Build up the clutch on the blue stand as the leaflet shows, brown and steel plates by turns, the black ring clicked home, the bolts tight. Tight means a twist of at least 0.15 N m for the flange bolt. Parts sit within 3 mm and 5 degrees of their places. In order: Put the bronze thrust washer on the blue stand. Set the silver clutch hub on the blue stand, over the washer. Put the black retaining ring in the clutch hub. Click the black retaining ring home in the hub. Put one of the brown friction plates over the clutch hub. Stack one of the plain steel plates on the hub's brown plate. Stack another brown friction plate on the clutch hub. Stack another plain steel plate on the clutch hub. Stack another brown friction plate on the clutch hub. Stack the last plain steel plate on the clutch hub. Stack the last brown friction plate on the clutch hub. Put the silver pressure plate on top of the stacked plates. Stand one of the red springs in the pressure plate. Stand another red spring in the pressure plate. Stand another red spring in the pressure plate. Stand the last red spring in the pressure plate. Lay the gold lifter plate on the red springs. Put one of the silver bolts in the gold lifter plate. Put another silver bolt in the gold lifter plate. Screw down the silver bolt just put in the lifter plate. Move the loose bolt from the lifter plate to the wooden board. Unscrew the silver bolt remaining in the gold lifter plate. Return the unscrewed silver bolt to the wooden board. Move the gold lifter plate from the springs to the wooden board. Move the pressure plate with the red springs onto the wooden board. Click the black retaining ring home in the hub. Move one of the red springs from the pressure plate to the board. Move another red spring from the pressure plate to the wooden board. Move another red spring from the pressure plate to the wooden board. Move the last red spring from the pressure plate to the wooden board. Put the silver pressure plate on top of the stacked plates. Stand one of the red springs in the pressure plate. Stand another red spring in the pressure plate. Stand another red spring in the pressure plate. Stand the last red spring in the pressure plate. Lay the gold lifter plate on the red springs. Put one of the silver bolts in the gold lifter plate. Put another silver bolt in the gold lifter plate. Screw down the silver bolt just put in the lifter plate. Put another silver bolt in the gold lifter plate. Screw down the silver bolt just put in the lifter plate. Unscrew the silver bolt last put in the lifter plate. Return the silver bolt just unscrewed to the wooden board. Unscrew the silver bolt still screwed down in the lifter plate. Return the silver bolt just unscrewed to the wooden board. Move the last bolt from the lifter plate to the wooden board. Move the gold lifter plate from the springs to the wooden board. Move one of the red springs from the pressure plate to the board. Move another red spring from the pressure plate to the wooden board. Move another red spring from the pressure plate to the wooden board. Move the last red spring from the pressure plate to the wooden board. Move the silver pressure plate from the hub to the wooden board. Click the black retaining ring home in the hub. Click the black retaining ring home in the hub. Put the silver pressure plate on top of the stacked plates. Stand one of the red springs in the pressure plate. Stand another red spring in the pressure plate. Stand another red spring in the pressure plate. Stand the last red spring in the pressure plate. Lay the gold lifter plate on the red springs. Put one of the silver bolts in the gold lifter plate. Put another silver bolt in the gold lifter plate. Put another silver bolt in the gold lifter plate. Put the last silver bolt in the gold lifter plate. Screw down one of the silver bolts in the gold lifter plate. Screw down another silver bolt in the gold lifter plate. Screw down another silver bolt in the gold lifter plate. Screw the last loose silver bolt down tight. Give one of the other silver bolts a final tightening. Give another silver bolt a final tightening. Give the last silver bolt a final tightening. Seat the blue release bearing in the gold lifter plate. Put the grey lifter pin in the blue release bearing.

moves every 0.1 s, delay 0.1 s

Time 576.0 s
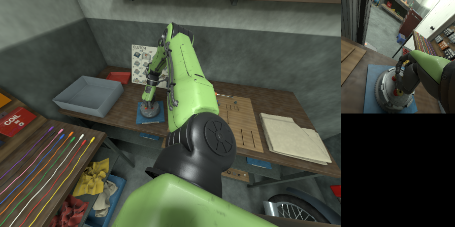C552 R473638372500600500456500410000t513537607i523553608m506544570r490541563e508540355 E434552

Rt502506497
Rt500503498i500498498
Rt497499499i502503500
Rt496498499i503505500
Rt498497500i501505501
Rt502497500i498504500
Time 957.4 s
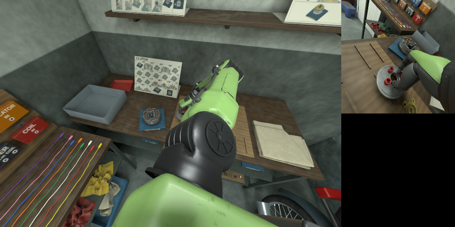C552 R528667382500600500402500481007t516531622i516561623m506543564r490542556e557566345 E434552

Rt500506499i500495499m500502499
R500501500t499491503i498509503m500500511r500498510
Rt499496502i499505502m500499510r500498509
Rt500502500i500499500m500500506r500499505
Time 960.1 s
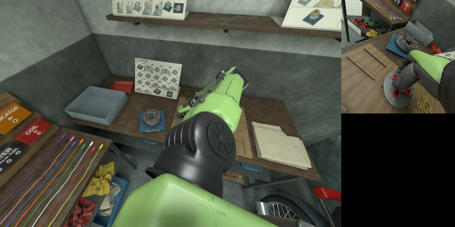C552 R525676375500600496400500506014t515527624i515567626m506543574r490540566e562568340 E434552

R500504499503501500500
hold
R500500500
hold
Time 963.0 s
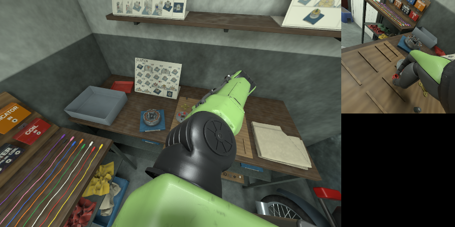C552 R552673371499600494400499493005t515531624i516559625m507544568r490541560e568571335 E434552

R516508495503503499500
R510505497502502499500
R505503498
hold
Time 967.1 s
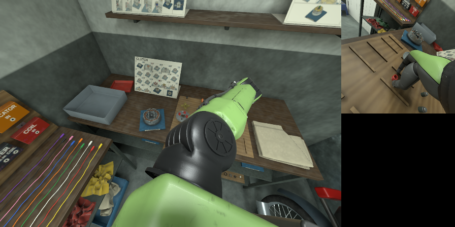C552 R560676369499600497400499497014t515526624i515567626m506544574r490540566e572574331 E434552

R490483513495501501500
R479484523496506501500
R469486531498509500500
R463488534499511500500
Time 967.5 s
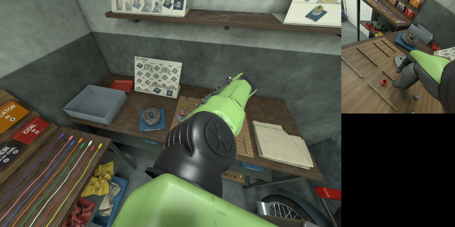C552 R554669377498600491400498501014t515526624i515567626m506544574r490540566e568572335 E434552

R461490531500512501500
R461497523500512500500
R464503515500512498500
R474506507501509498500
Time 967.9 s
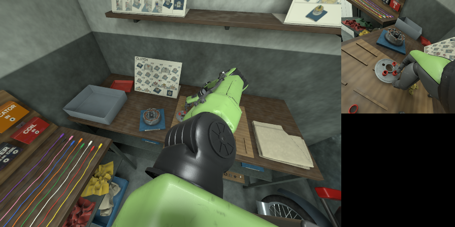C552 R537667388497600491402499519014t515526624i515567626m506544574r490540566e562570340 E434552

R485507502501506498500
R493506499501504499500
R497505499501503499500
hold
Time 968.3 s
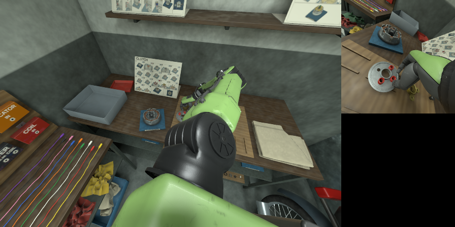C552 R532669389499600492404501527014t515526624i515567626m506544574r490540566e561569341 E434552

hold
hold
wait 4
R500504499502501500500
R501508498504502500500
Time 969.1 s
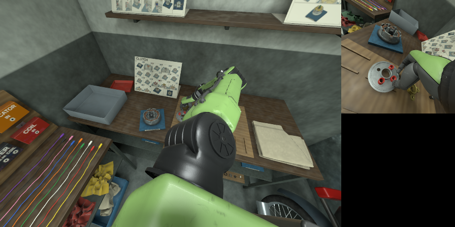C552 R531670389499600492404501528014t515526624i515567626m506544574r490540566e561569341 E434552

R501509498504502499500
R501508498503502499500
R500506499502501500500
R499505500502501500500
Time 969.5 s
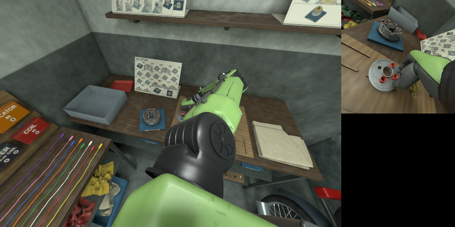C552 R532674389500600497405501531014t515526624i515567626m506544574r490540566e563571339 E434552

hold
hold
hold
Rt500504500i500494500
hold
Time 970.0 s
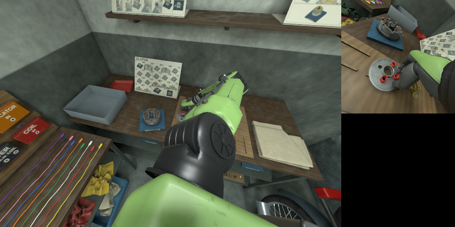C552 R532675389500600499405500532014t515526624i515567626m506544574r490540566e563572339 E434552

Rt500504500i500494500
Rt500504500i501494500
Ri501494500
Rt500500499i500497499
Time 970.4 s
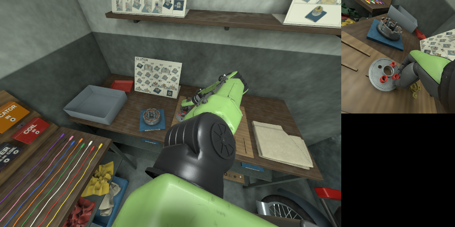C552 R532675389500600499405500532007t515530624i515561626m506544574r490540566e563572339 E434552

Rt501505499i501494498m500500498r500500499
Rt501506498m500500497r500500497
Rt501507498i501495498
Rm500500497r500500497
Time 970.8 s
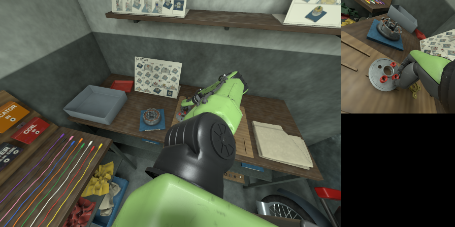C552 R532675389500600499405500532006t515530624i516559626m506544573r490540565e563572339 E434552

Rt500506499i500494498m500500497r500500497
Rm500500497
hold
R500497500499498500500t501506499m500500497r500501498
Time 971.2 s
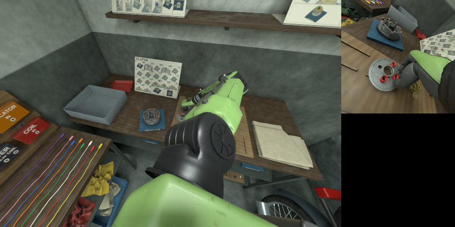C552 R532675389500600499405500532006t515531624i516559625m506544569r490540561e563572339 E434552

R500493500498496500500
R501488501496495501500
R503484502495493501500
R514483503496493501500
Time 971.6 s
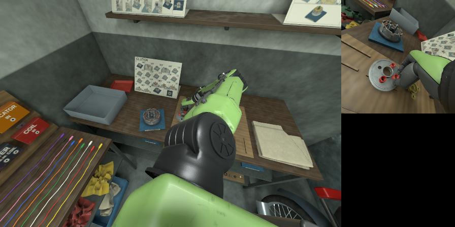C552 R532672389499600496404500527006t515531624i516559625m506544567r490541559e562570340 E434552

R531487503499495501500
R543495499501497500500
R547504491502499500500
R543510485503501500500
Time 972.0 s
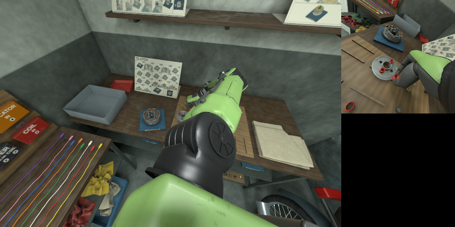C552 R544667390499600494402500520006t515531624i516559625m506544567r490541559e563570339 E434552

R536514482503501499500
R526513483502501499500
R518511487502501499500
R512508491
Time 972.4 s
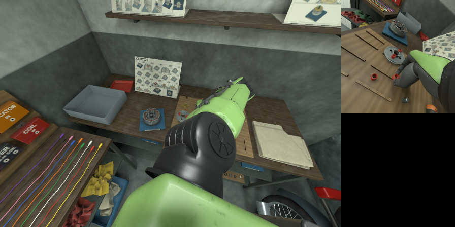C552 R559672383499600497402500521006t515531624i516559625m506544567r490541559e569576333 E434552

R508504494t503506499i501495499
R504502497
hold
Rt501506498
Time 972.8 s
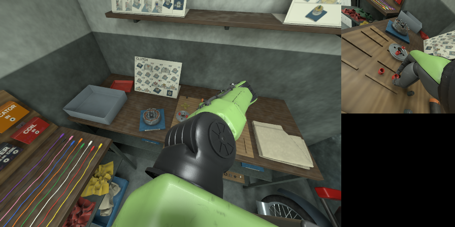C552 R563674381500600499402500521006t516531625i516559626m506544567r490541559e571577331 E434552

hold
hold
hold
hold
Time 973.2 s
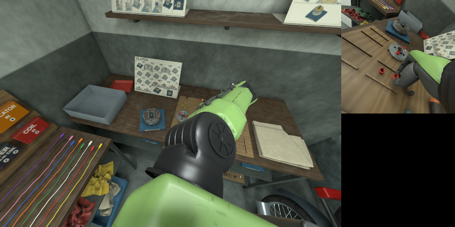C552 R563674381500600499402500521006t517531624i516559626m506544567r490541559e571577331 E434552

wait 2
R500501500
R500502500
R500503500t499506499
R500503499
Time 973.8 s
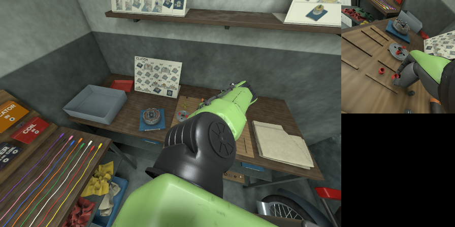C552 R563674381500600499402500521006t517531624i516559626m506544567r490541559e571577331 E434552

R500504499
R500504500
R500503500
R500502500
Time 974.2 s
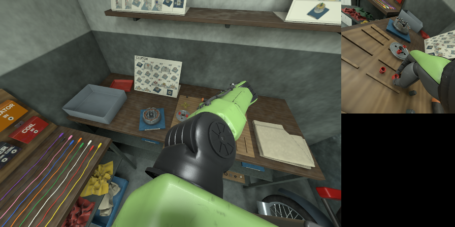C552 R563674381500600499402500521005t515531624i516559626m506544567r490541559e571577331 E434552

hold
R500501500
hold
hold
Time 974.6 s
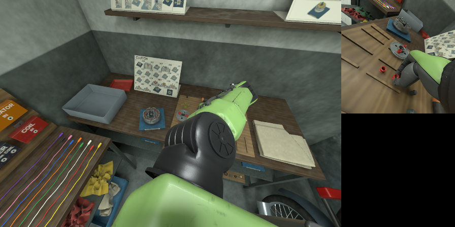C552 R563674381500600499402500521005t515531624i516559626m506544567r490541559e571577331 E434552

Rt502506498
hold
Rt501504499i500496499
Rt500501500i500499500
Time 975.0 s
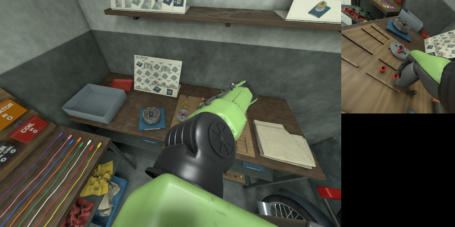C552 R563674381500600499402500521005t516531624i516560626m506544567r490541559e571577331 E434552

Rt499499500i500501500
Rt499498500i500502500
Rt500497500i500503500
Rt500496500i500505500
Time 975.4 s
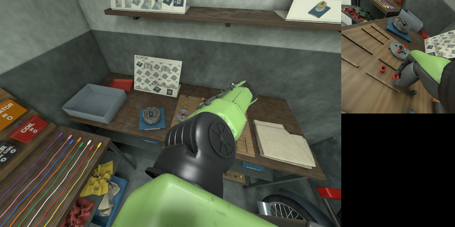C552 R563674381500600499402500521008t515530624i516561626m506544567r490541559e571577331 E434552

Rt500496500i499506499m500500502r500499503
Rt500498500m500501504r500499505
Rr500499506
Rm500500502
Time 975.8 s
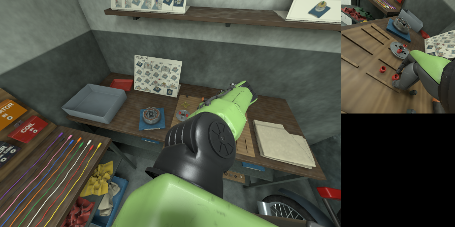C552 R563674381500600499402500521015t515526624i515567625m506544568r490540561e571577331 E434552

Rm500500502
Rt500501500m500500502r500500501
Rm500500502
Rm500500502
hold
R500499499m500499501
R500494499m500499501e500494499
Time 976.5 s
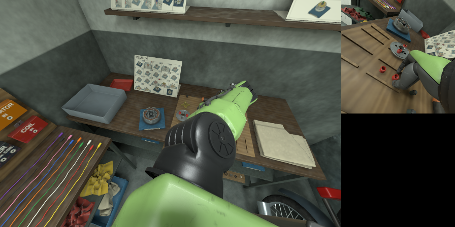C552 R563674381500600499402500521015t515526624i515568625m507544573r490540566e571577331 E434552

R500486500e500485499
R499478499e500480500
R499475499e500478501
R500476499e500477500
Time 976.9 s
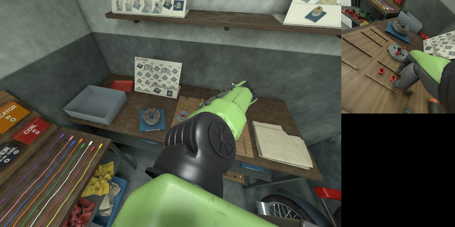C552 R563674381500600498402500521014t515526624i515568625m507543574r490540566e571577331 E434552

R500481499e501480499
R500489499e501488499
Re500496499
hold
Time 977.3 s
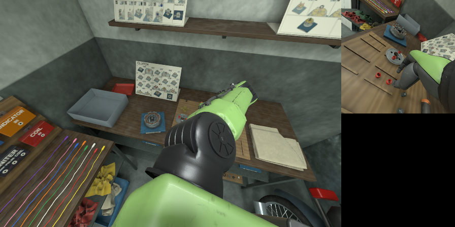C552 R563674381500600499402500521014t515526624i515568625m507543574r490540566e571577331 E434552

hold
hold
R499500501500501500500
R496502505500505500500
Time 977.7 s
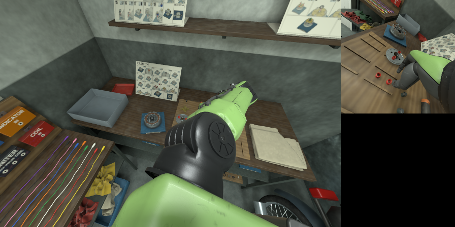C552 R563674381500600499402500521014t515526624i515568625m507543574r490540566e571577331 E434552

R492504510501508499500
R488507515501512499500
R486508518501516499500
R485509519501518499500
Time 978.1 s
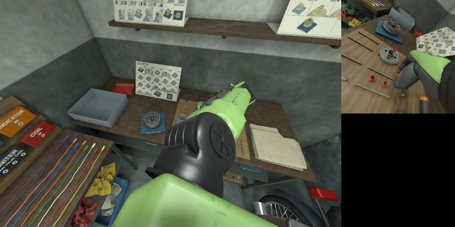C552 R560677386501600499406501535014t515526624i515568625m507543574r490540566e570578331 E434552

R485508520502518498500
R486506519502517498500
R487504518502517498500
R488503517502518498500
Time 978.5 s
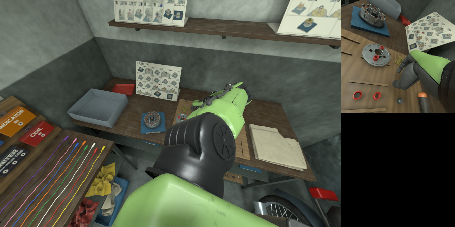C552 R553680394503600501419502559014t515526624i515568625m507543574r490540566e568579332 E434552

R488502514502518497500
R490501510502517496500
R491500507502517495500
R491499503502517494500
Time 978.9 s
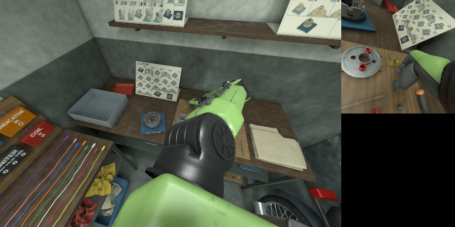C552 R549681399508600501438504578014t515526624i515568625m507543574r490540566e567578334 E434552

R491499498502516493500
R492498494503515494500
R491497491505514494500
R491495488506514495500
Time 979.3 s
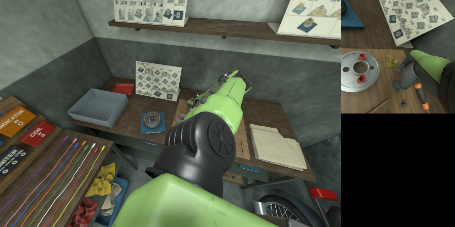C552 R546680398518598503458505591014t515527624i515568625m507543574r490540566e565571338 E434552

R491495485507514496500
R490494482507513498500
R490494479507514500500
R491498473505514503500
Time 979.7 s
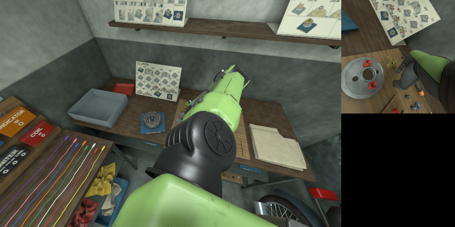C552 R541678392523597508478497597014t515527624i515568625m507543574r490540566e562567341 E434552

R492502469502514507500
R493504475499512510500
R493506484497508510500
R493505492496505509500
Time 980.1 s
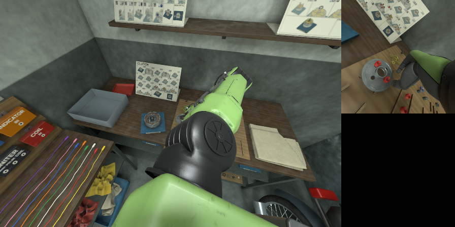C552 R537679381513599507498493600014t515527624i515568625m507543574r490540566e564568339 E434552

R494502497497503507500
R496501500498502504500
R497500501499501502500
hold
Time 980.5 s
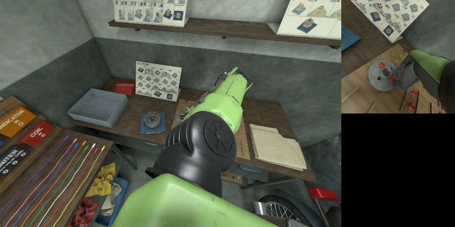C552 R535680379505600503502497600014t515527624i515568625m507543574r490540566e565568339 E434552

hold
R499500500500500500500
hold
hold
hold
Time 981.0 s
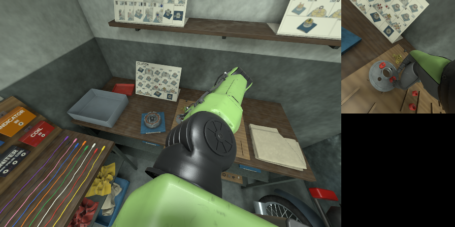C552 R534680380504600503502497600014t515527624i515568625m507543574r490540566e564568339 E434552

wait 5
R501504500498499502500
R501508499496498503500
R502510500498499503500
R501510500
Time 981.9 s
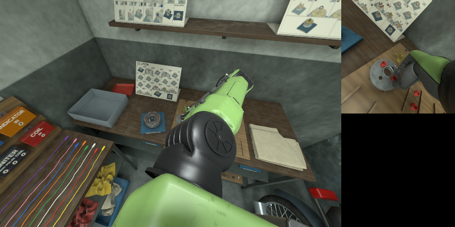C552 R535682379501600500501500600014t515527624i515568625m507543574r490540566e566570338 E434552

R500508499
R499505499500499500500
hold
R499501500500500500500
